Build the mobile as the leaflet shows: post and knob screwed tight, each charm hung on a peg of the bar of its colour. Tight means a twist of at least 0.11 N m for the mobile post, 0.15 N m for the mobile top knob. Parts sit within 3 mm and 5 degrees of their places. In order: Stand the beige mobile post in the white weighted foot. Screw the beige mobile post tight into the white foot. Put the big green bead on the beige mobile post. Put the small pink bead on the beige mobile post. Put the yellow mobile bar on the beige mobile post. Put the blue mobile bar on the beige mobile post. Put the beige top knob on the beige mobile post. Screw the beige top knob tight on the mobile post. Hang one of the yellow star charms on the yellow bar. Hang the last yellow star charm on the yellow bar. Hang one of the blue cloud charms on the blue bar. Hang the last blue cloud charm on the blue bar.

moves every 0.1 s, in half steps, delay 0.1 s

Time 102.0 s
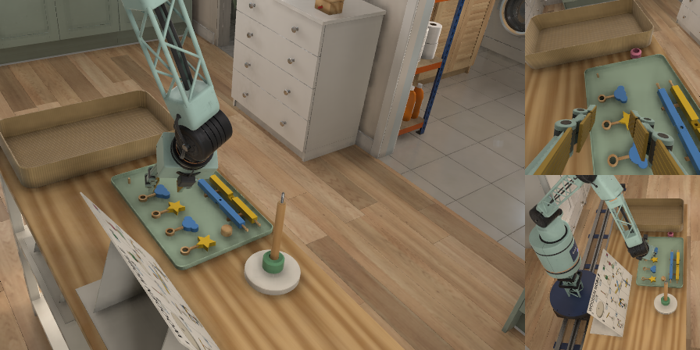C535 R457705523469579552594516531061e435531468

R473508622506482494500
R480512624506482492500
R484512624506484492500
R489512627507486489500
R494514623509488488500
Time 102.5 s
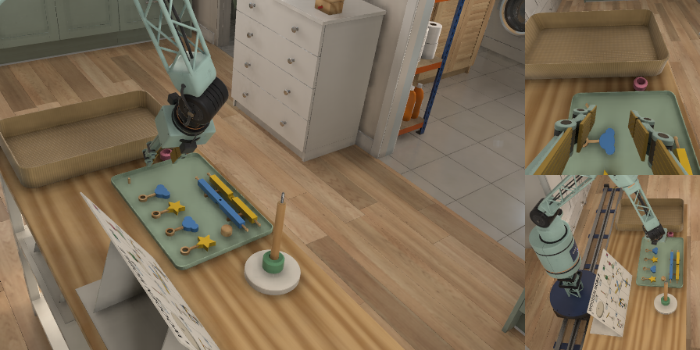C535 R450707557464581547587510548061e430535494

R494516616509490490500
R494518606509492490500
R494518587508496493500
R496520567505500496500
R499526540
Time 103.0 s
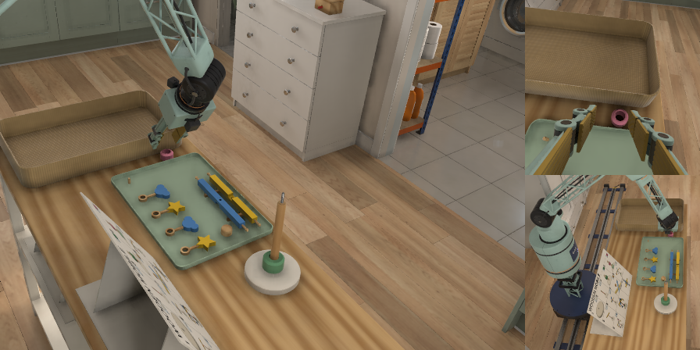C535 R448712586465581546582502558061e426542513

R498532518
R500522506
hold
hold
hold
